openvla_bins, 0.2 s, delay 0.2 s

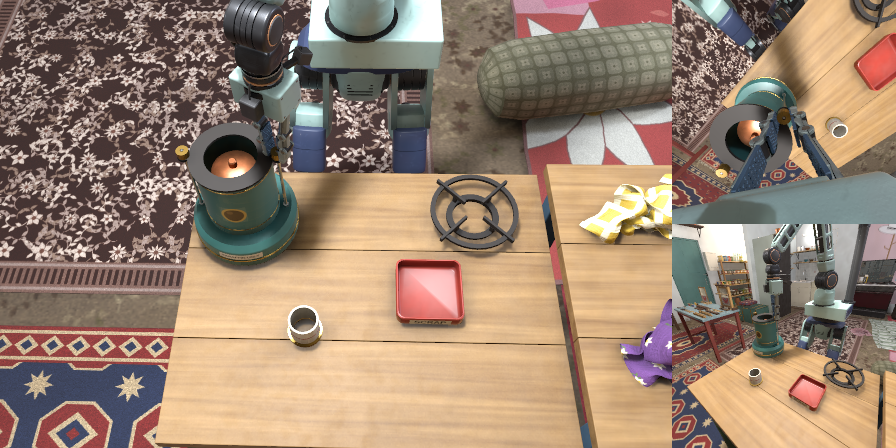R -108 -137 1101, 3 51 86, 86 43 -28, 22. Base. Camera 1134, -3 -52 -86

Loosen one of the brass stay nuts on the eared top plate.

128 128 128 128 127 127 1 128 128 128
